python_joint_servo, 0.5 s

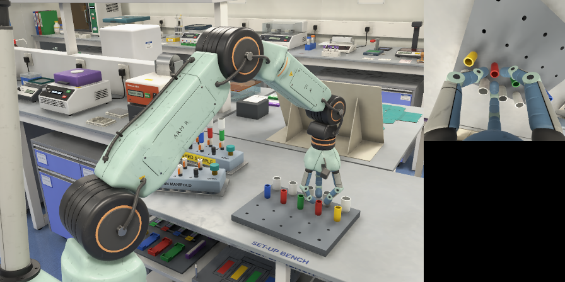R joints 16 38 80 3 54 -104, 550 -156 74, 1 0 -100, 5 100 0, 25, tips 0 -21 147, 17 10 146, -17 10 146. Torso joints 270. Base. Camera -403 -520 635, 74 56 -37, 59 -81 -4
arm.servo_j([0.273, 0.662, 1.401, 0.055, 0.935, -1.819])
arm.gripper.move(0.025)
arm.move_thumb(0.000, -0.021, 0.147)
arm.move_index(0.017, 0.010, 0.146)
arm.move_middle(-0.017, 0.010, 0.146)
torso.move(0.270)
base.move(0.000, 0.000, 0.000)

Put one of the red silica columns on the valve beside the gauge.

arm.servo_j([0.272, 0.688, 1.411, 0.056, 0.898, -1.821])
arm.gripper.move(0.026)
arm.move_index(0.018, 0.011, 0.146)
arm.move_middle(-0.018, 0.010, 0.146)
